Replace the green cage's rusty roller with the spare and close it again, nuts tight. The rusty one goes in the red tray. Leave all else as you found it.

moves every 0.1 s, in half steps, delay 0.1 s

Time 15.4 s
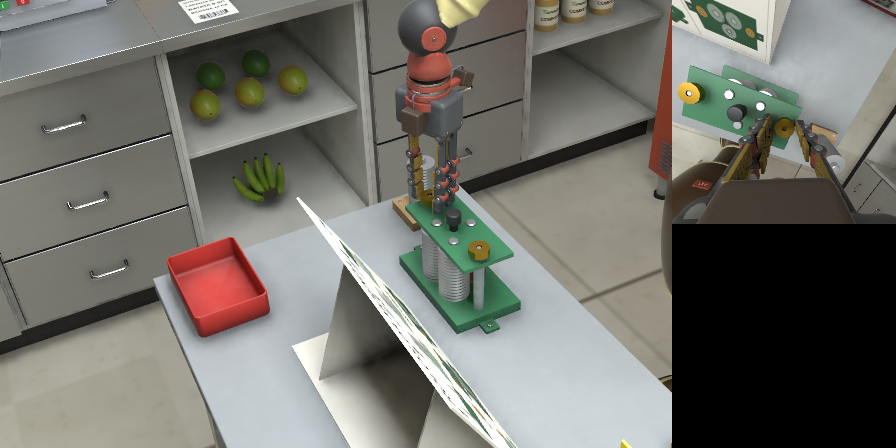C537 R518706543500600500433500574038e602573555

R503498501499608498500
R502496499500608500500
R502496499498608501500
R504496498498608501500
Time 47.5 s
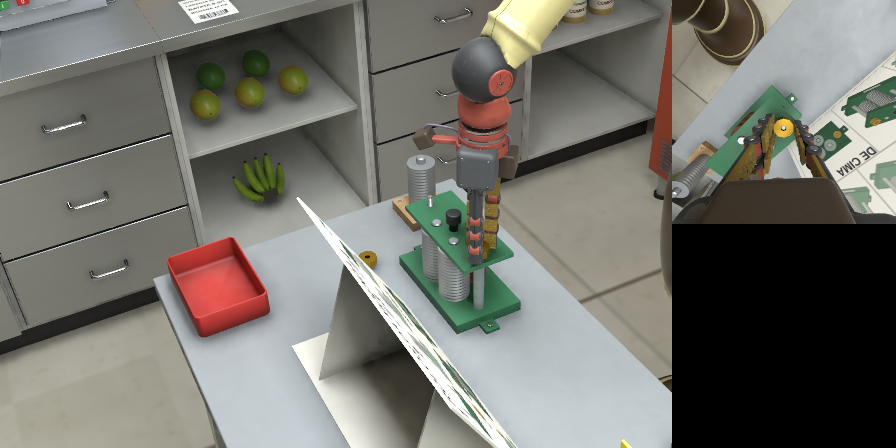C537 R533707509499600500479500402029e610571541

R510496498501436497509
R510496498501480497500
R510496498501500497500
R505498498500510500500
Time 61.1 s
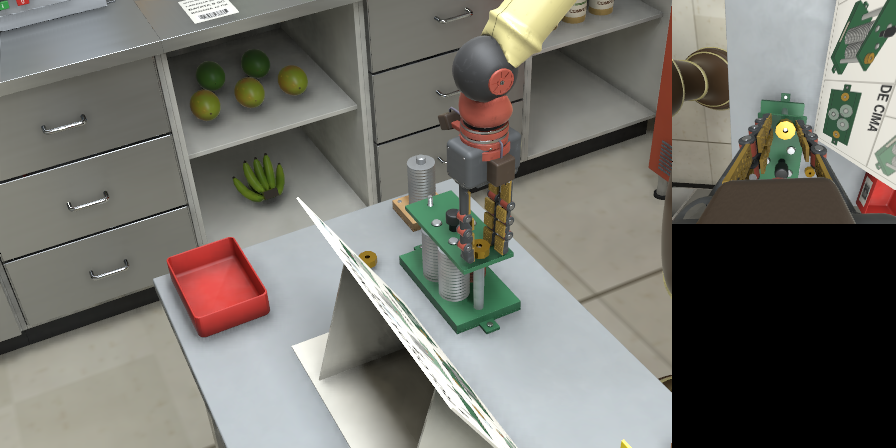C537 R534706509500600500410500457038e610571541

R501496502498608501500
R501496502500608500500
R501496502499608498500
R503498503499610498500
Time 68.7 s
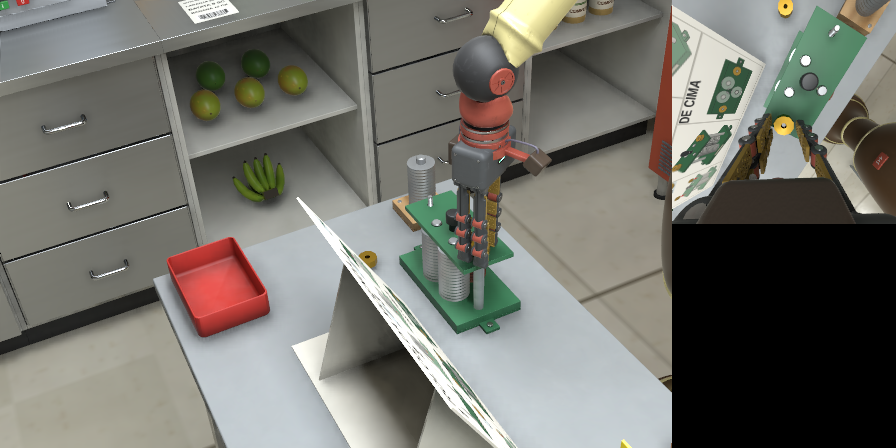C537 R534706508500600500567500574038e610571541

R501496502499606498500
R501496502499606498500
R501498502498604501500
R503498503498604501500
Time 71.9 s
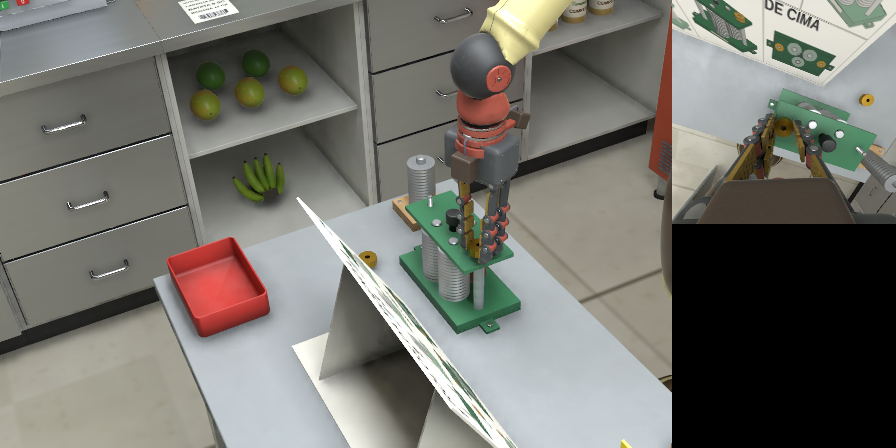C537 R533706509500600499427500569029e611571541

R509496496503392501500
R509496496503392501500
R509496496500392500500
R509496496500392500500
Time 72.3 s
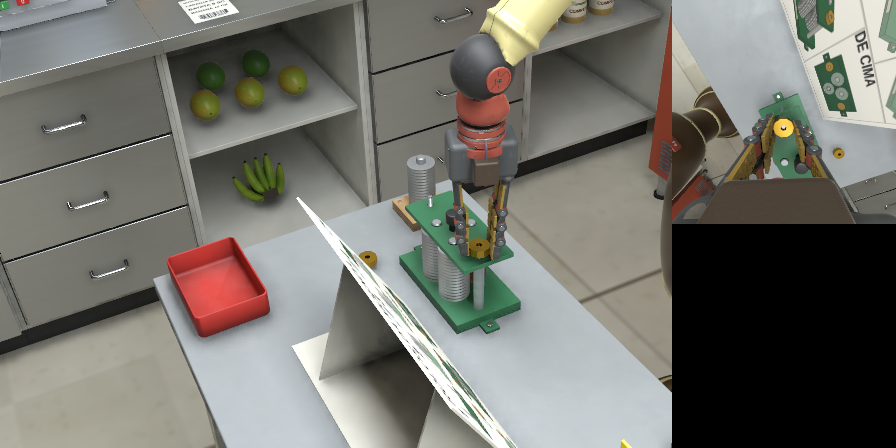C537 R533706509500600500401500485029e610571541

R510496498500392500500
R510494498500390500500
R510492498502390499500
R510492498502392499500
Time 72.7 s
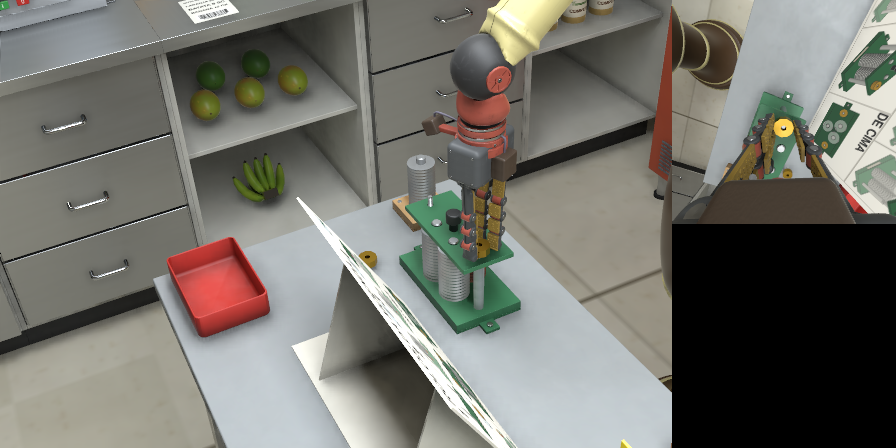C537 R533706509499600500443500418029e611571541

R510490498502392499500
R510488498501400497500
R510486498501436497500
hold
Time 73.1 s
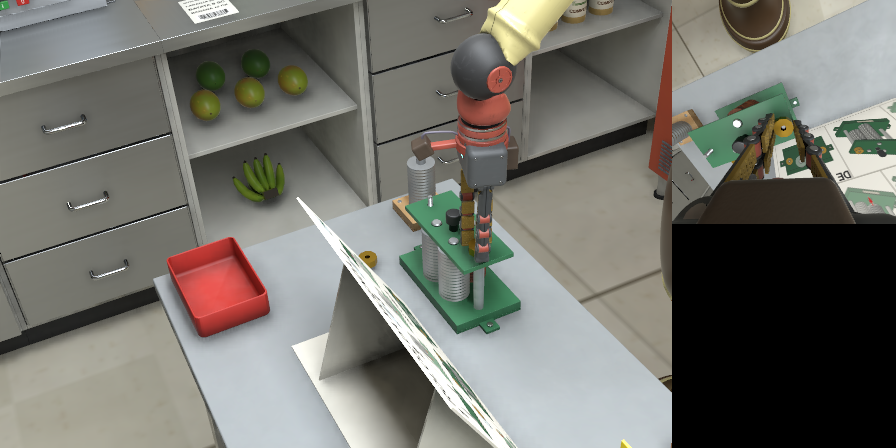C537 R533705509499600500513500401029e611570541

hold
hold
R511488500500500500510
R511492500500500500509
R508496499501502497500
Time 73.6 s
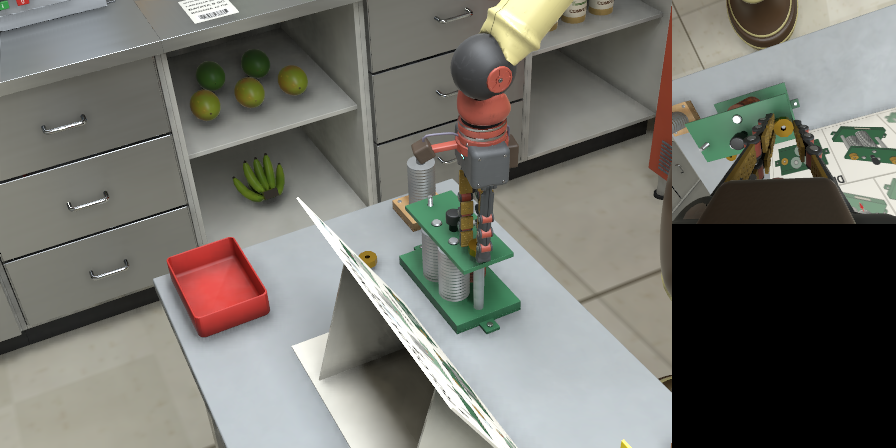C537 R533705509499600500517500401029e611570541

R508496499500510496500
R506498499499542498500
R500500500500576500500
R498500501499592498500
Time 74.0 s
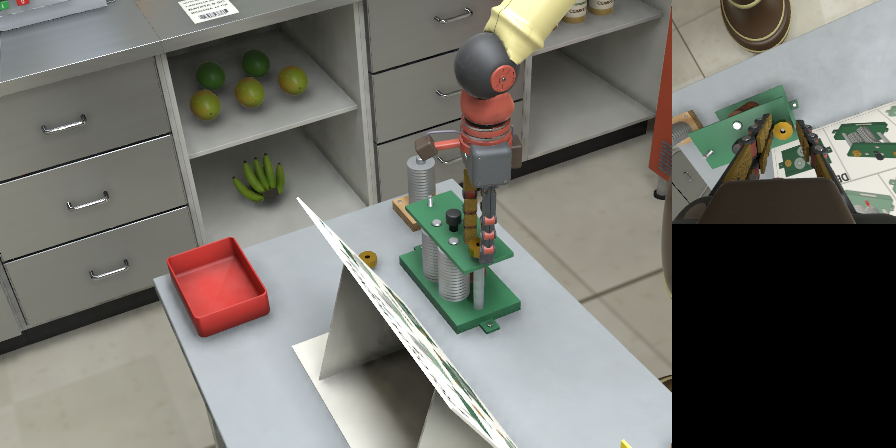C537 R534705509500600500502500400038e611570541

R498498501499596498500
R501496502500596500500
R503496503500596500500
R503496503498596501500
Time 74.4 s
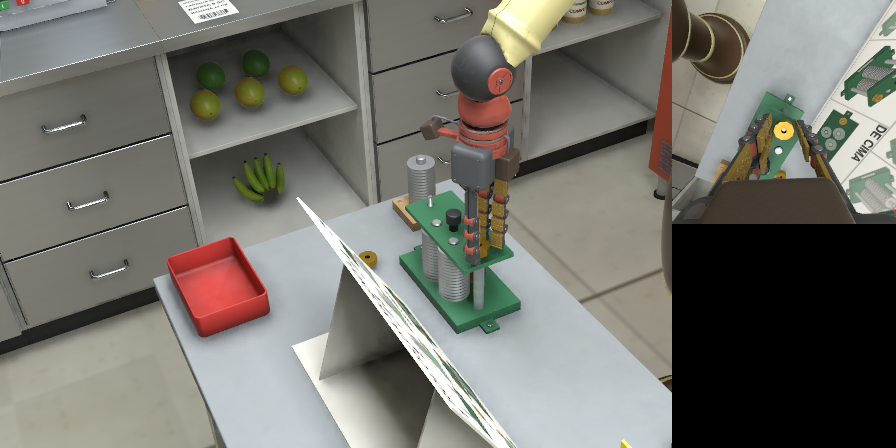C537 R533706508500600500436500423038e610571541

R501496502498596501500
R501496502500596500500
R501498502500588500482
R501498502500558500500
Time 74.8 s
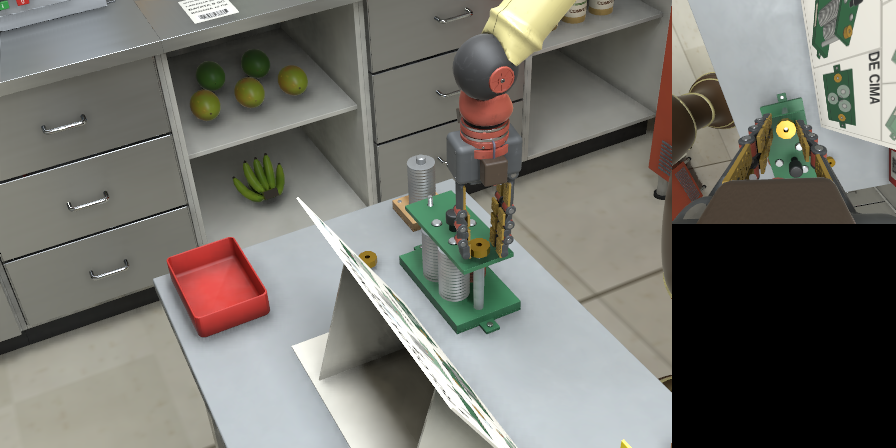C537 R534705509500600500401500486038e611571541

R503496503500526500500
hold
hold
hold
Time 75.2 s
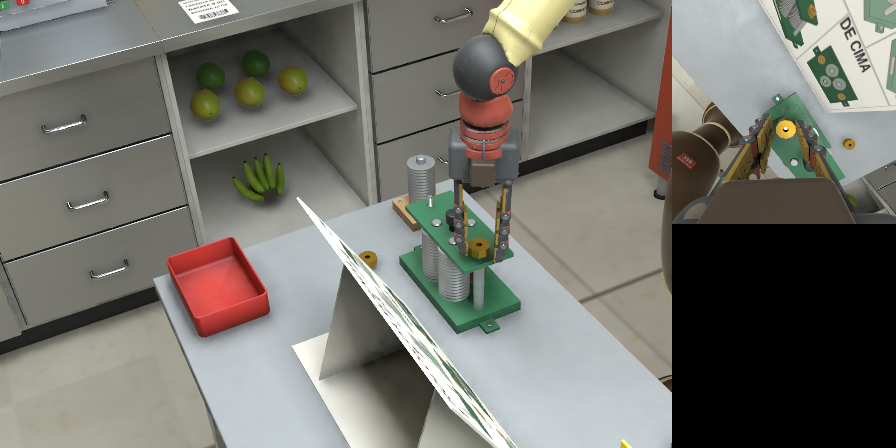C537 R533705509499600500401499514035e611571541

hold
hold
hold
R510496502499458498500
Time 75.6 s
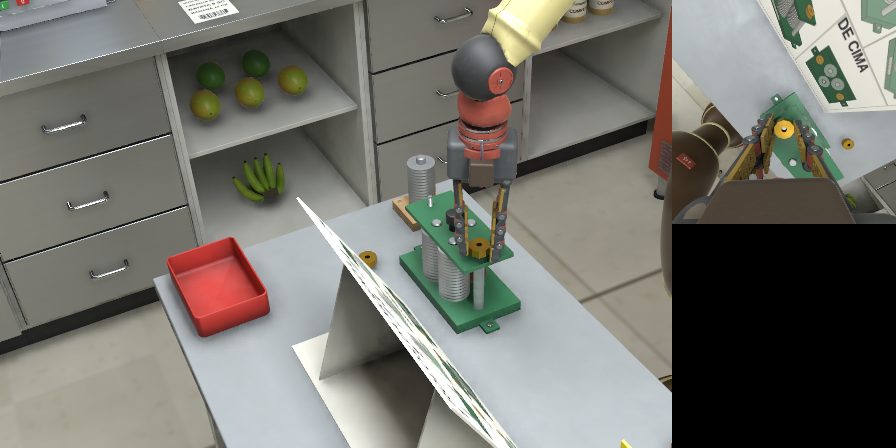C537 R533706509499600500401499514031e611571541

R510496502501416497500
R507496501502400499500
R507496501502398499500
R507496501502398499500
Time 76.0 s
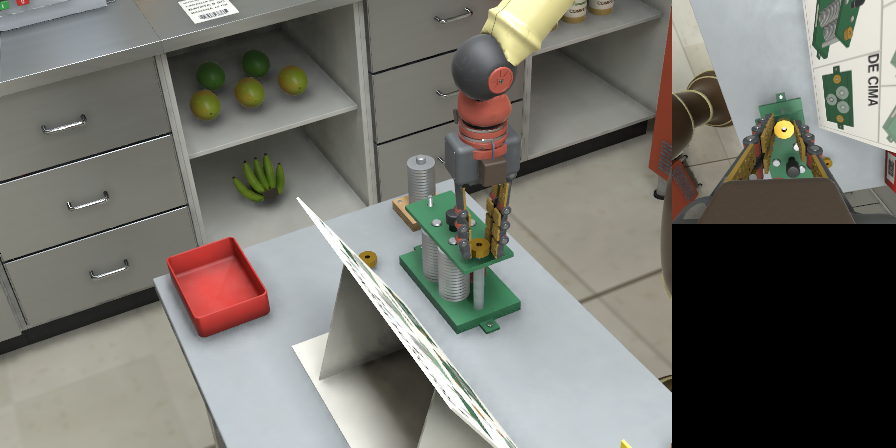C537 R533706509499600500406499465030e611571541

R507494501502400499500
R506492499502400499500
R504490500502398499500
R504490500502398499500
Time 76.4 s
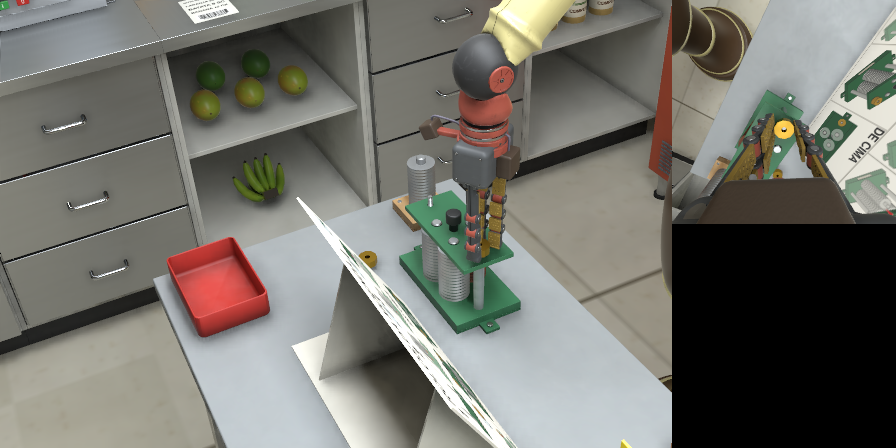C537 R533705509499600500455500411030e611571541

R504488498500406500500
R504486498500440500500
hold
R505484498
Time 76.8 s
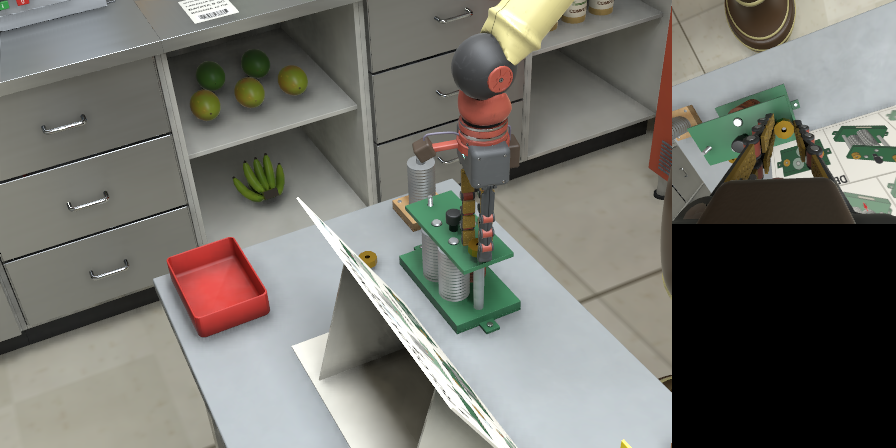C537 R533705509500600500516500401030e611571541

hold
hold
R504488498500500500510
R503492497500502500508
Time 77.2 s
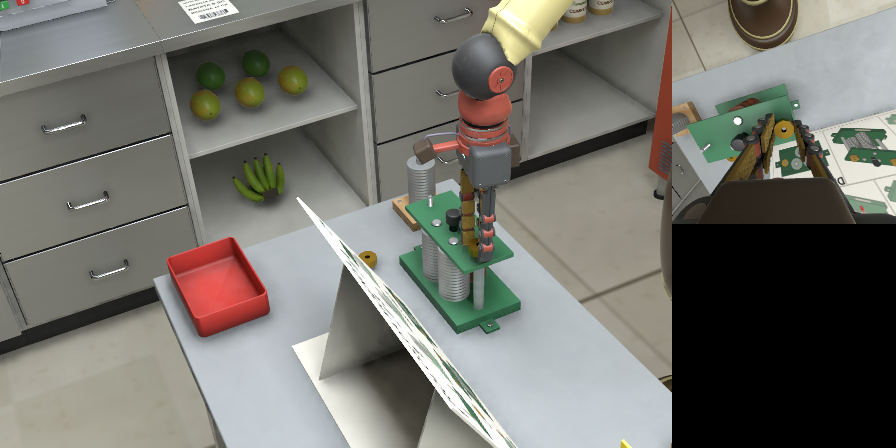C537 R533705509500600500517501401030e611570541

R503494497
R504498498497510499500
R500502500497548499500
R498500501500586500500
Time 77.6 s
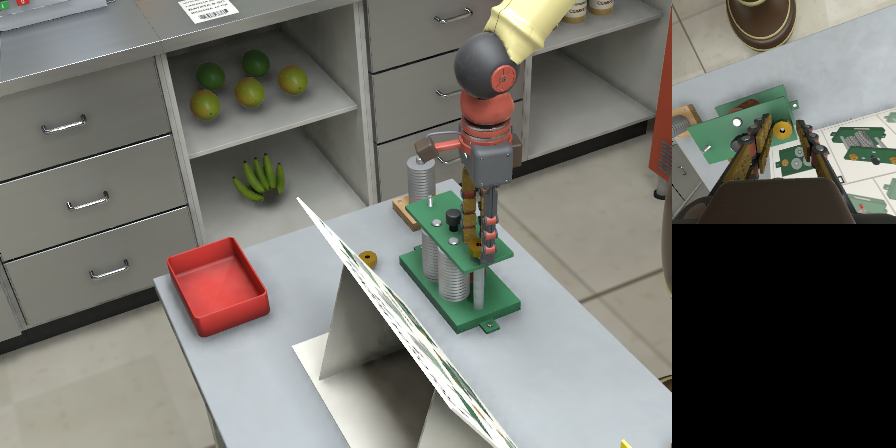C537 R534705509500600500513500401040e611571541

R501496502500604500500
R503496501498608501500
R503496503498610501500
R502496504500610500500
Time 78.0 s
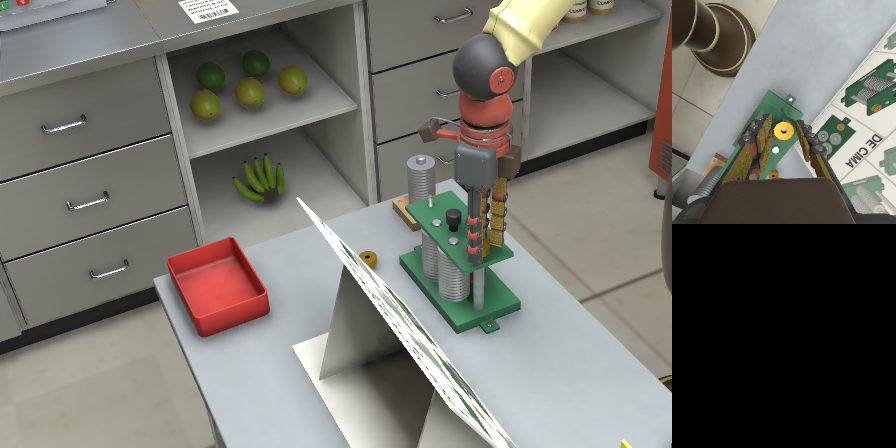C537 R534705508500600500444500417038e611571541

R501498502499608498500
R500498500497608499500
R501498502500608500500
R502496504500608500500
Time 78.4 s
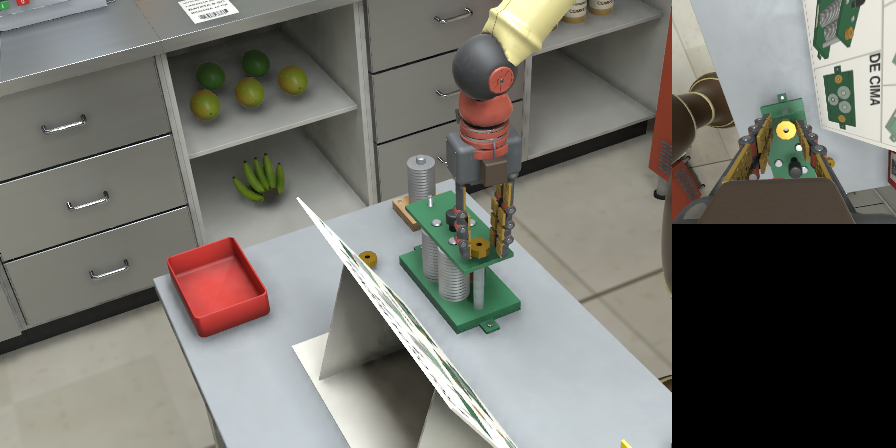C537 R534705508500600500401500486038e610571541

R503496501500608500500
R503496503500610500500
R503496503497610499500
R503496503497608499500
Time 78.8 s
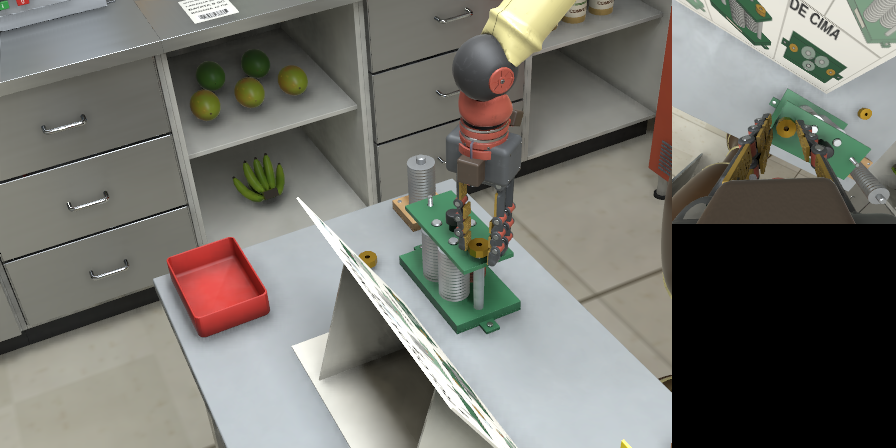C537 R533705509500600501423499564039e611571541

R503498503500608500500
R503498501500608500500
R500498500498608501500
R501496502497608499500
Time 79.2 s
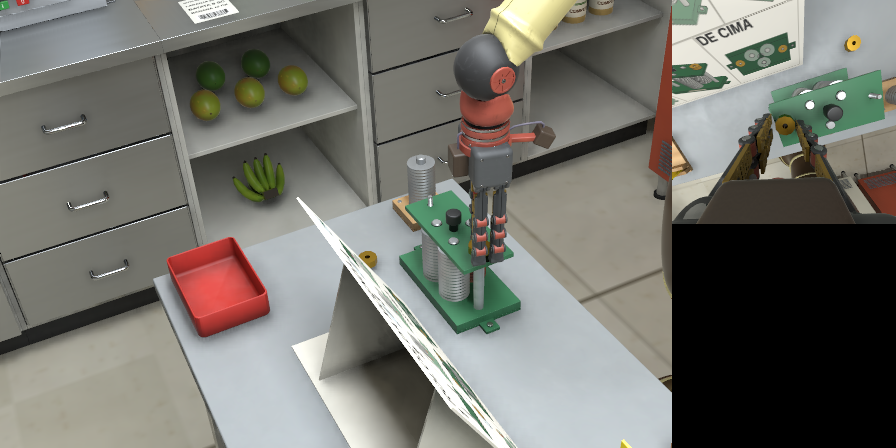C537 R534705509500600500494500600038e611571541

R501496502497610499500
R501496502500610500500
R501496502500608500500
R503496501498608501500
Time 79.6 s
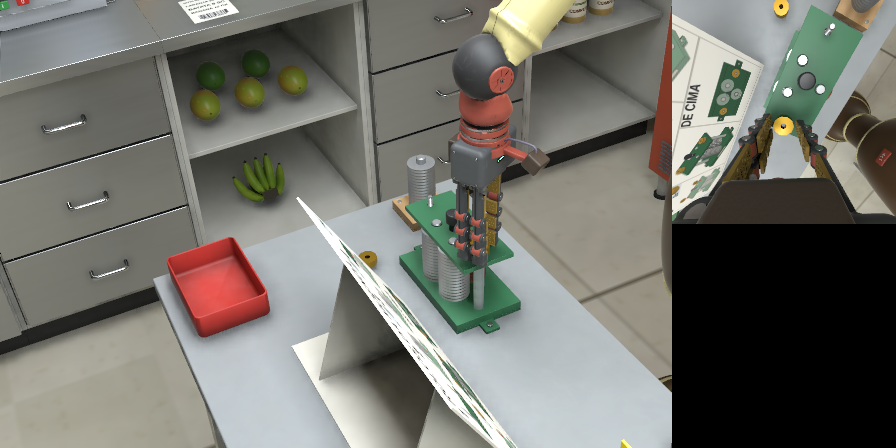C537 R534705509500600500570500571038e611571541

R503498501498608501500
R502498504499602498482
R501496502499566498500
R501496502500526500500
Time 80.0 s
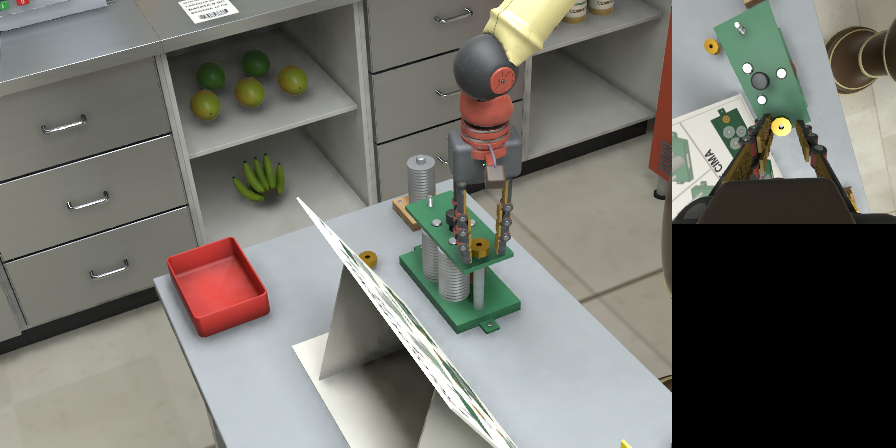C537 R534705509500600500600500499038e610571541

R503496501501506502500
R505498502500502500500
hold
hold
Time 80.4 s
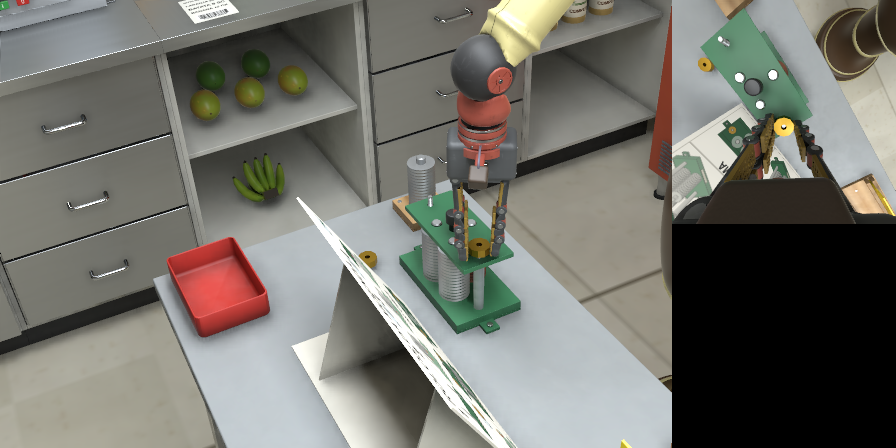C537 R533705509500600500599500486031e611571541

hold
hold
R510496502500456500500
R510496502502412499500
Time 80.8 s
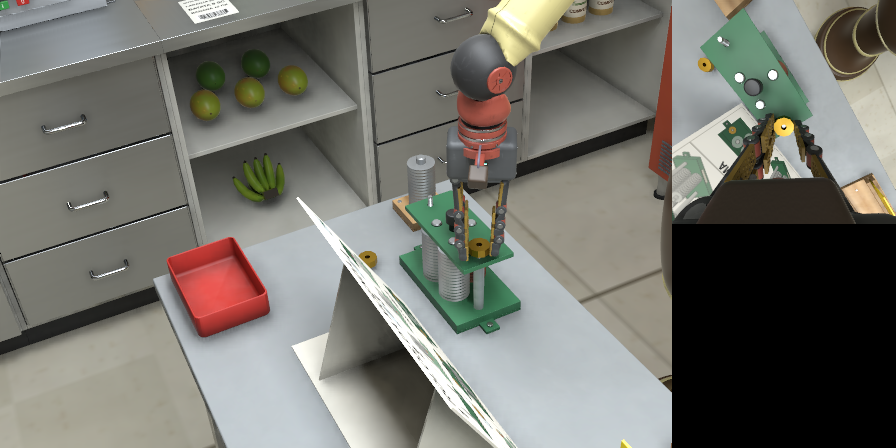C537 R533705509499600500599501486030e611571541

R509496500502398499500
R509496500502398499500
R507496501501396497500
R506496499502396499500
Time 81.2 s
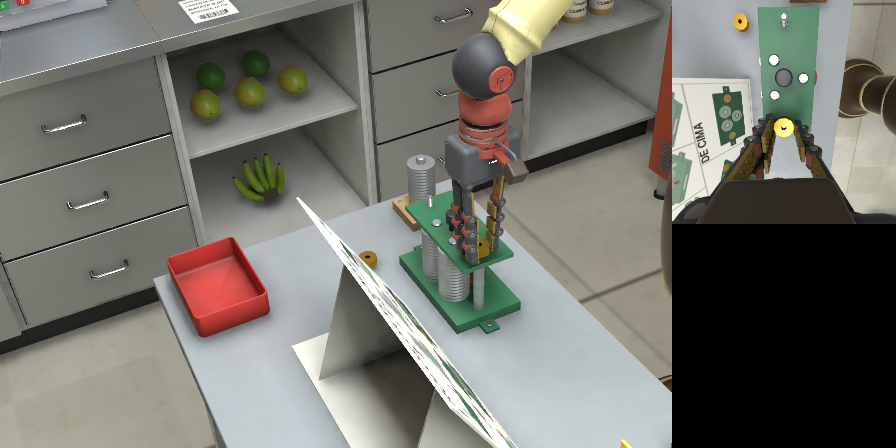C537 R533705509499600500585501553029e611570541

R506496499502396499500
R506496499502396499500
R506496499502396499500
R506496499502396499500
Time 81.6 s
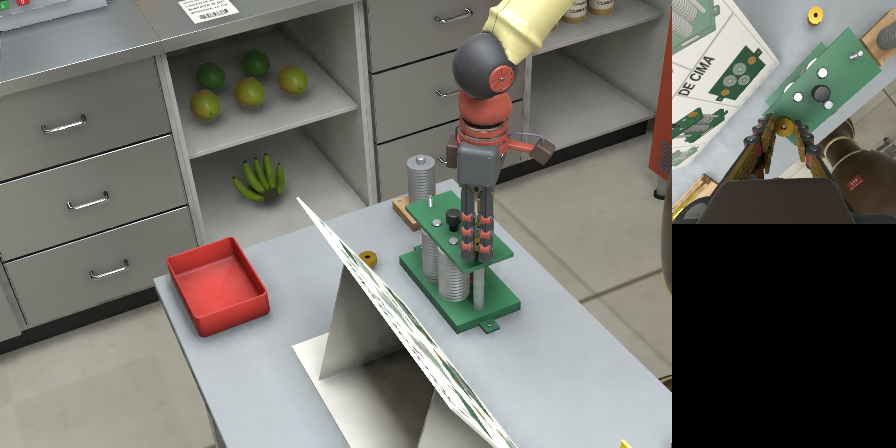C537 R533705509499600500524500597029e611570541

R505496498502396499500
R505498498502396499500
R505498498502396499500
R505498498502396499500
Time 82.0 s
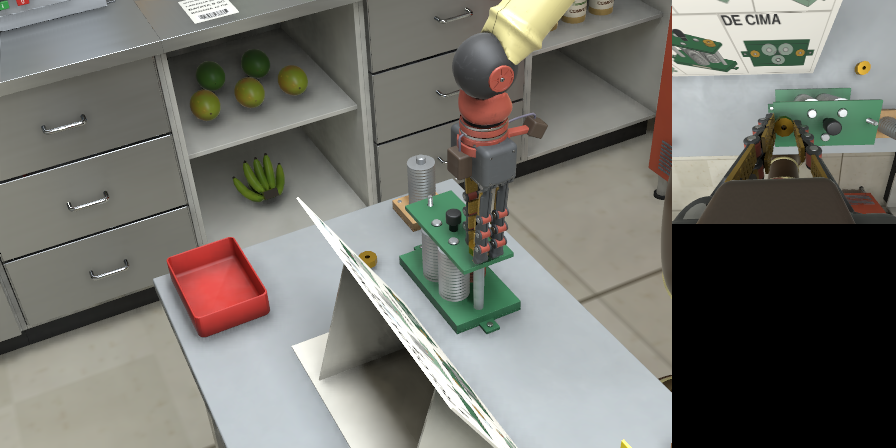C537 R533705509499600500449499586029e611571541

R505496498499396498500
R505496498499396498500
R507496497500396500500
R507496497500396500500
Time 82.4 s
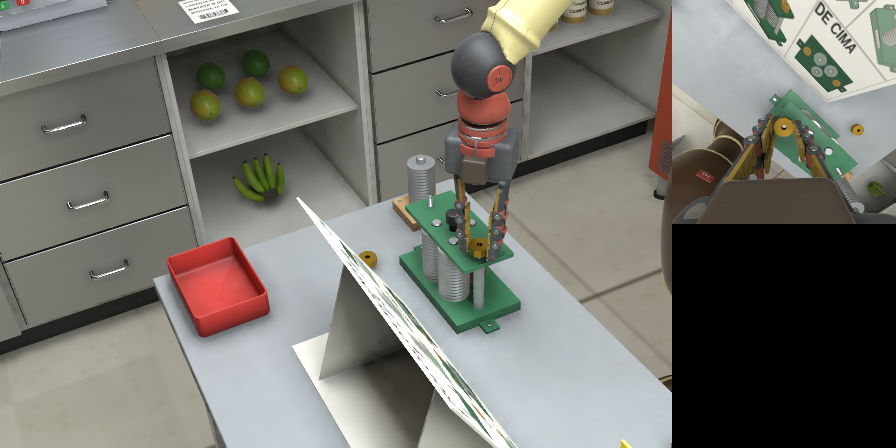C537 R533705509500600500403500526029e611571541

R507496497502396499500
R507496497502398499500
R509496496499398498500
R509494496499396498500
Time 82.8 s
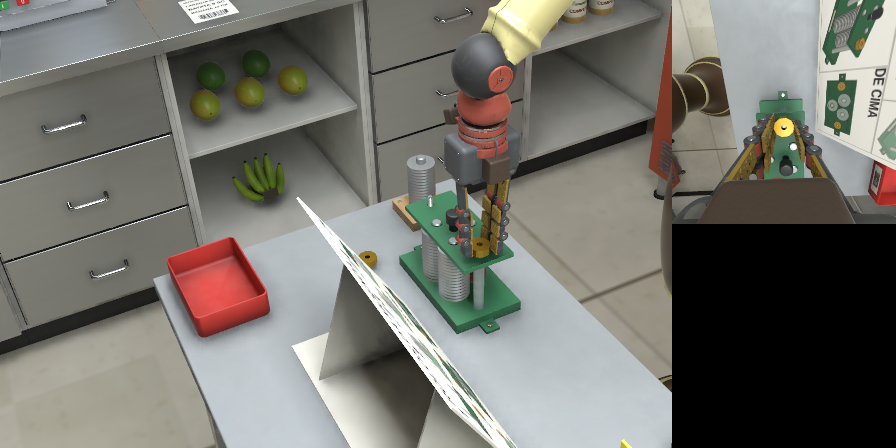C537 R533705509499600501413500451029e611571541

R509492496501396497500
R509492496502396499500
R509494496499396498500
R510492498499404498500
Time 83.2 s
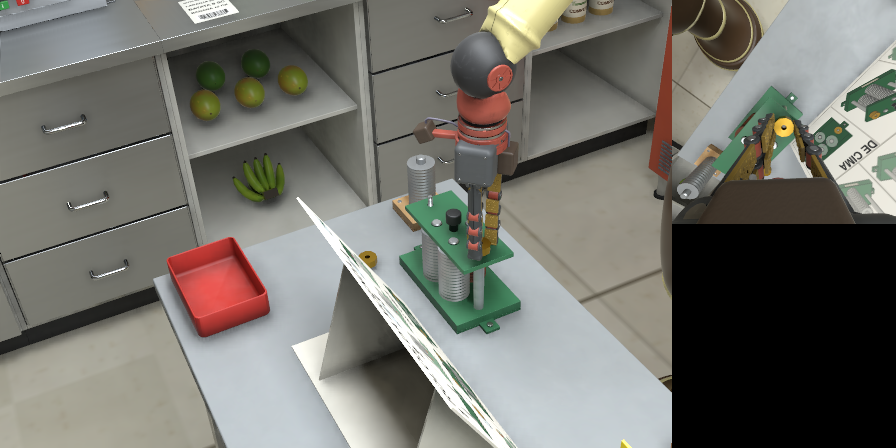C537 R533705509499600501472501404029e611570541

R510492498499440498500
R510490498499476498500
hold
hold
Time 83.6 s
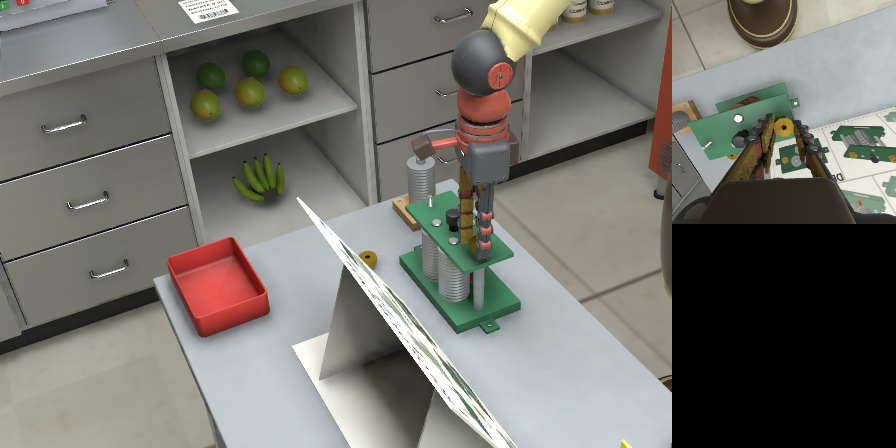C537 R533704509499600500517500402029e612570541

hold
R510500498501502497510
R510504498501504497509
R510506498
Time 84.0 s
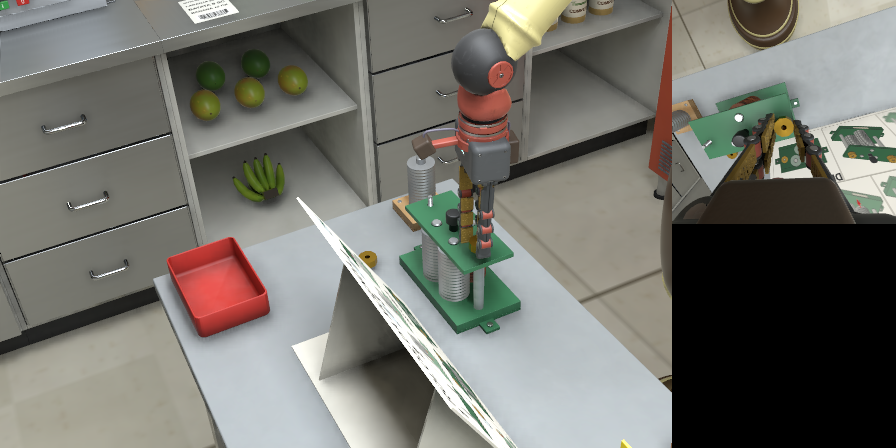C537 R533704509499600500517501401029e612570541

R508506499499510498500
R500500500497548499500
R499498503497588499500
R501498502500604500500
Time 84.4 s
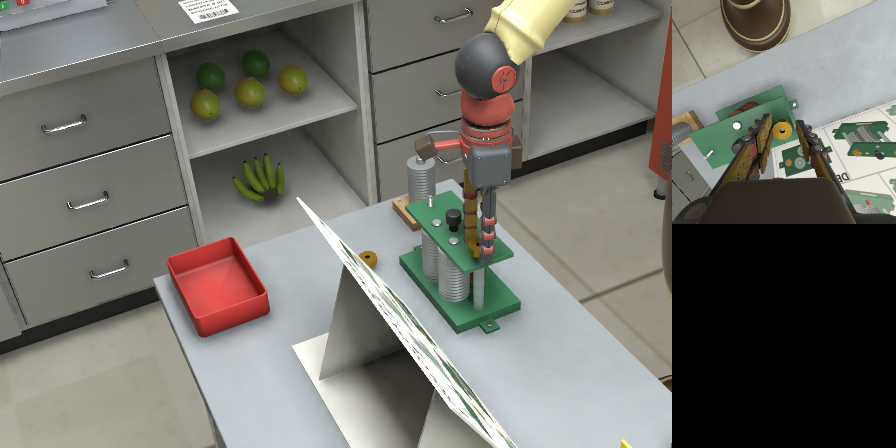C537 R534705508500600500500500400038e611571541

R501496502500608500500
R503496501498608501500
R501496502498608501500
R501498502499608498500
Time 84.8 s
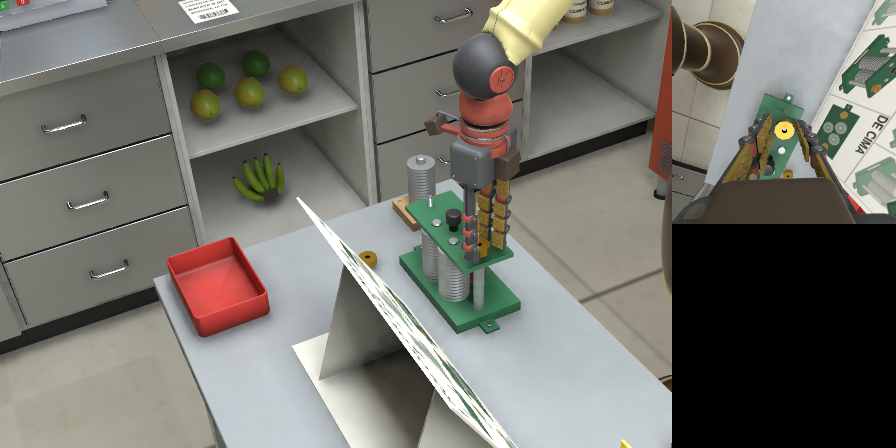C537 R534705509500600500428500431038e611571541

R501498502499610498500
R501498502500610500500
R503496503500608500500
R503496503498608501500
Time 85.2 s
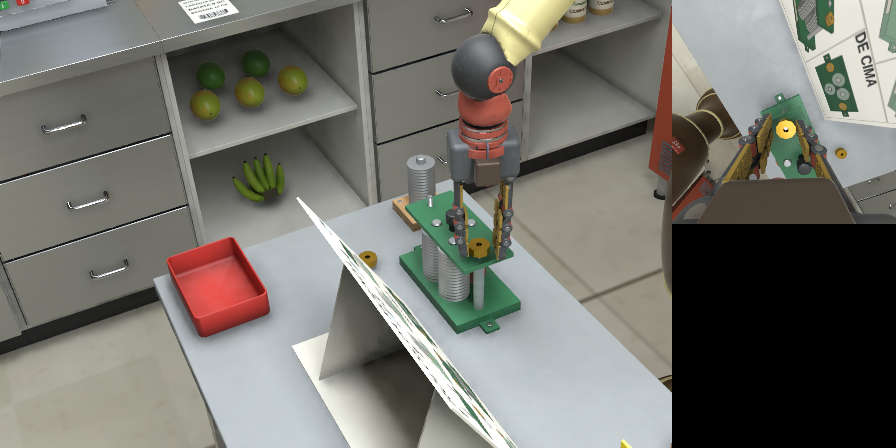C537 R533705509500600500400500507038e610571541

R503496503498608501500
R503496503500608500500
R503496501499608498500
R503496501497608499500
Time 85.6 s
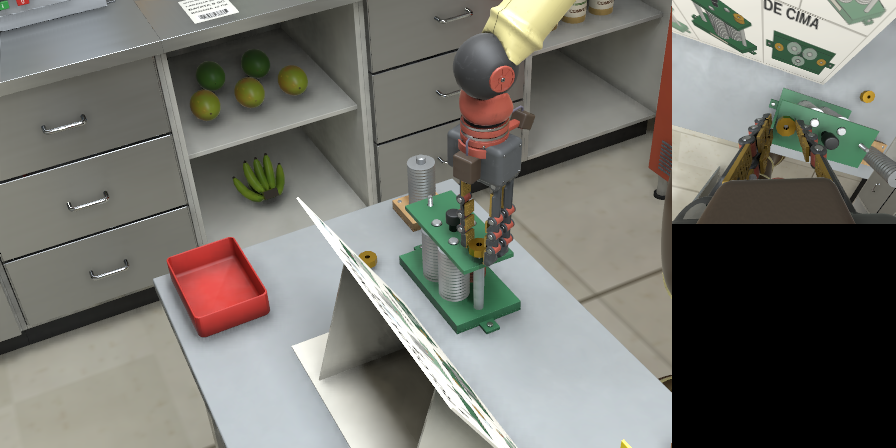C537 R534705509500600500437499578038e611571541

R503498501498610501500
R501498502500610500500
R501496502499608498500
R501496502497608499500
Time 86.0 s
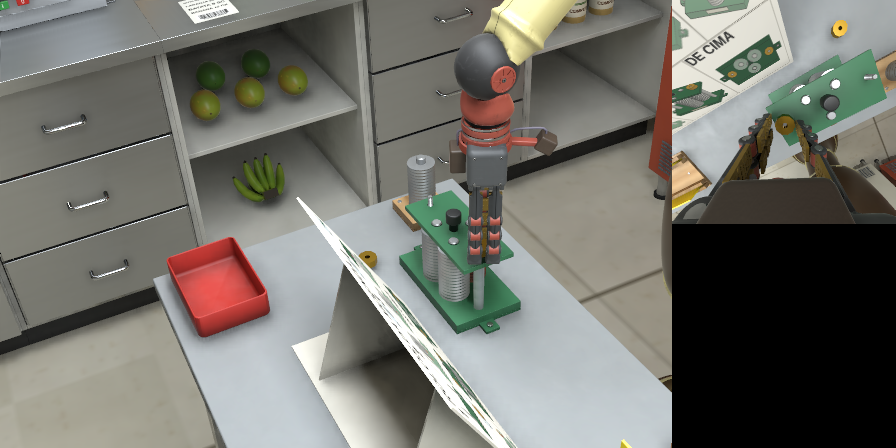C537 R534705509500600500515500599038e611571541

R501496502498608501500
R501496502500608500500
R503496501500608500500
R503498501498608501500
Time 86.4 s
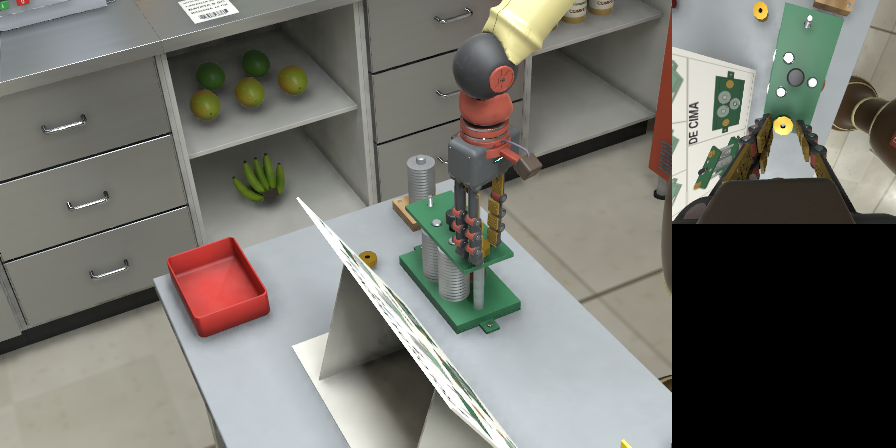C537 R534705509500600500583500556038e611571541

R502498504498602501482
R502496504500566500500
R501496502500528500500
hold
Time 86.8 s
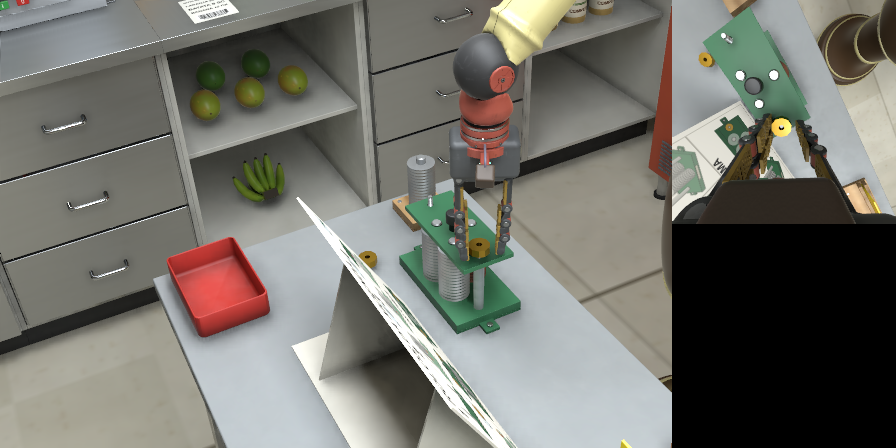C537 R534705509500600501600500490038e611571541

hold
hold
R507498501499500498500
hold
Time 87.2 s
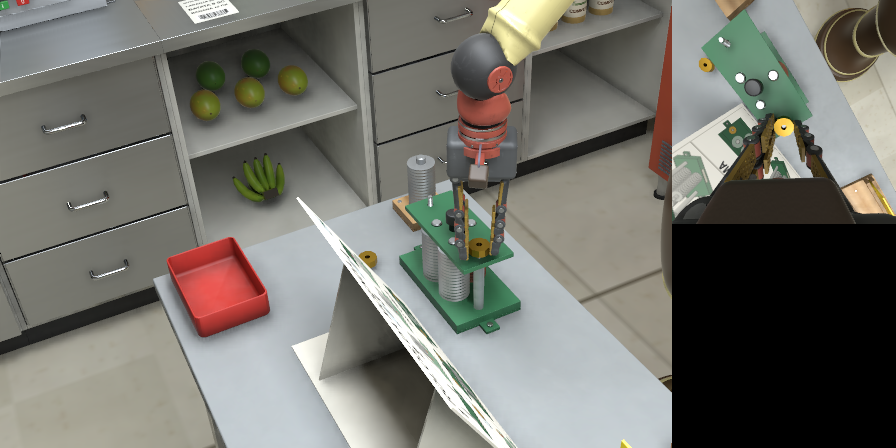C537 R533705509499600500599501487030e611571541

hold
R509496500500456500500
R509496500500414500500
R509496500502398499500
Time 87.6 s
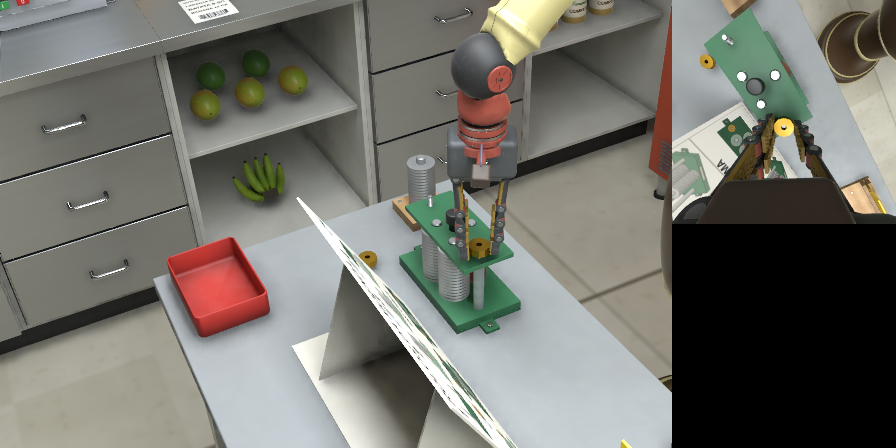C537 R533705509499600500600501499029e611571541

R509496500502396499500
R508496499502396499500
R508496499502398499500
R506498499500398500500
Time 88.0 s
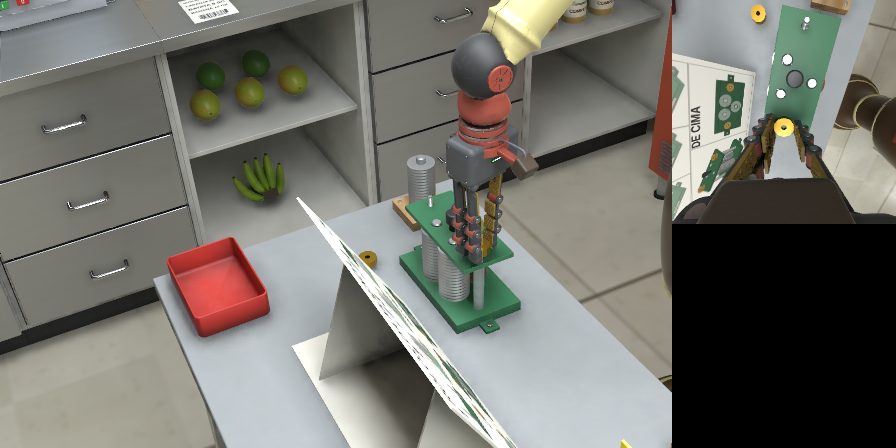C537 R533705509499600500573500569029e611570541

R506498499499396498500
R506498499501396497500
R506498499502396499500
R505498498502396499500
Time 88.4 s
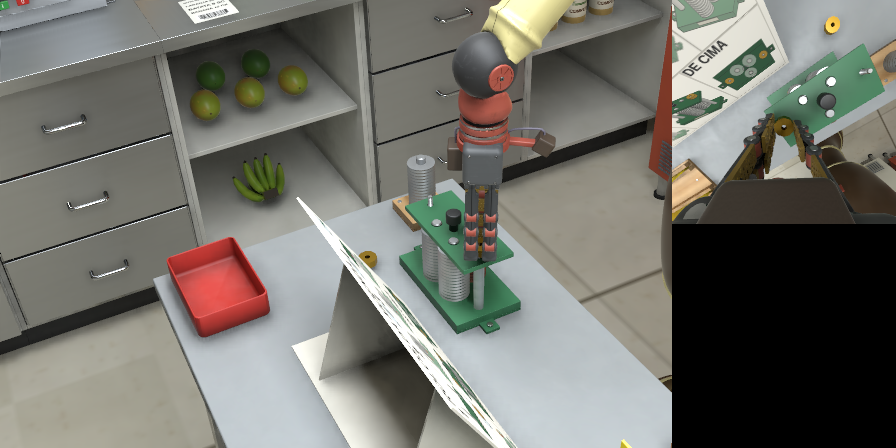C537 R533705509499600500504500600029e611571541

R505496498502398499500
R505496498499398498500
R505496498499396498500
R505496498500396500500
